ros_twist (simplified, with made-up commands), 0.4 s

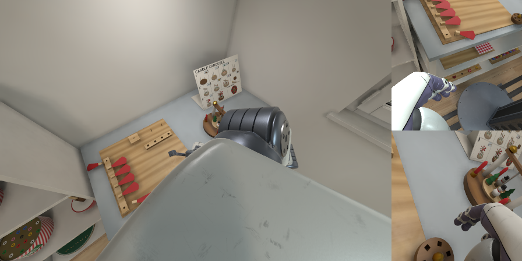R 247 -321 847, 0 0 -100, 34 -94 0, 86, tips 15 -4 124, 24 98 125, 7 97 125, -10 40 66, -22 39 60. L 151 333 1006, -57 -37 -74, -79 49 37, 96, tips 15 12 123, 21 -106 124, 4 -106 125, -13 -107 122, -28 -104 102. Base. Head -58 55. Camera 88 -61 1522, 30 -49 -82, -85 -53 0

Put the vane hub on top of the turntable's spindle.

right_twist: {linear: {x: 0.000, y: 0.001, z: -0.112}, angular: {x: 0.01, y: -0.02, z: -0.02}}
right_gripper: {position: 0.086}
right_thumb: {thumb_x: 0.000, thumb_y: 0.000, thumb_z: 0.000}
right_index: {index_x: 0.000, index_y: 0.000, index_z: 0.000}
right_middle: {middle_x: 0.000, middle_y: 0.000, middle_z: 0.000}
right_ring: {ring_x: 0.000, ring_y: 0.000, ring_z: 0.000}
right_little: {little_x: 0.000, little_y: 0.000, little_z: 0.000}
left_twist: {linear: {x: 0.000, y: 0.000, z: 0.000}, angular: {x: 0.00, y: 0.00, z: 0.00}}
left_gripper: {position: 0.096}
left_thumb: {thumb_x: 0.000, thumb_y: 0.000, thumb_z: 0.000}
left_index: {index_x: 0.000, index_y: 0.000, index_z: 0.000}
left_middle: {middle_x: 0.000, middle_y: 0.000, middle_z: 0.000}
left_ring: {ring_x: 0.000, ring_y: 0.000, ring_z: 0.000}
left_little: {little_x: 0.000, little_y: 0.000, little_z: 0.000}
cmd_vel: {linear: {x: 0.000, y: 0.000}, angular: {z: 0.000}}
head: {pan: 0.00, tilt: 0.00}
